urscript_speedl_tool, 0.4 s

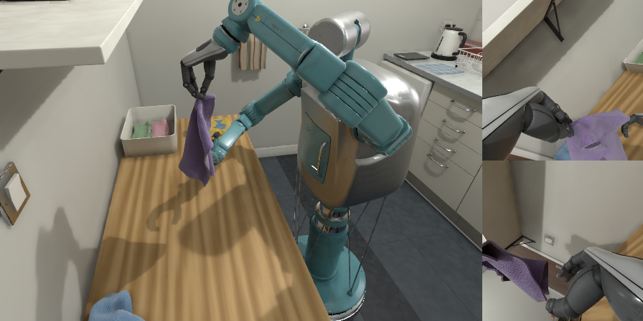R -118 560 797, 39 -38 -84, -91 0 -43, 44, tips 15 17 124, 21 76 126, 4 77 125. L -105 279 705, -9 100 -1, 100 9 4, 0, tips 15 -38 125, 22 -51 126, 5 -40 121. Base. Camera 772, 0 56 83, 100 0 0

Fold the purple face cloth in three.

speedl(in_tool([0.000, 0.013, 0.068, 0.16, 0.09, 0.07]), a=5) # right
rq_move(138) # right
set_thumb([0.000, 0.000, 0.000]) # right
set_index([0.000, 0.000, 0.000]) # right
set_middle([0.000, 0.000, 0.000]) # right
speedl(in_tool([0.000, 0.000, 0.000, 0.00, 0.00, 0.00]), a=5) # left
rq_move(255) # left
set_thumb([0.000, 0.000, 0.000]) # left
set_index([0.000, 0.000, 0.000]) # left
set_middle([0.000, 0.000, 0.000]) # left
set_base([0.000, 0.000, 0.000])
